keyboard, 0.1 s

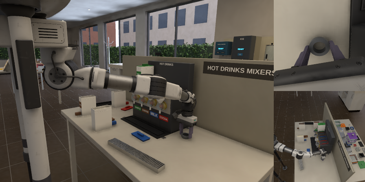R 292 485 1008, 0 100 0, -60 0 80, 55. Base. Camera 1246, 0 21 98, 100 0 0

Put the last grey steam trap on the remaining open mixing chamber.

> r6 x10
